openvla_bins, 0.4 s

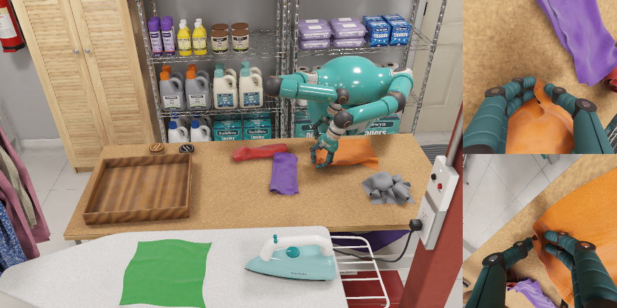R 418 -73 1910, -26 77 58, 79 52 -33, 14, tips 0 -16 145, 12 15 146, -12 15 146. L 371 38 1760, -32 75 58, -67 -61 43, 12, tips 0 15 145, 12 -14 146, -12 -14 146. Base. Camera 1102, -5 -81 -58

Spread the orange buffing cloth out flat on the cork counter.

128 122 124 128 129 124 80 128 123 128 128 134 128 128 133 128 128 122 123 128 127 124 80 128 134 128 128 122 128 128 122 128 128 128 128
